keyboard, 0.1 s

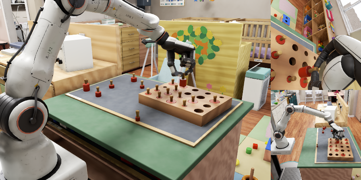R 219 331 1042, 20 94 -28, 92 -8 39, 2, tips 24 49 154, 26 80 157, 9 64 89, -14 61 80, -31 59 72. Base. Camera 494, -1 35 94, 100 3 0

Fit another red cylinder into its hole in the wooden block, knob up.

> d14 s18 e3 x2
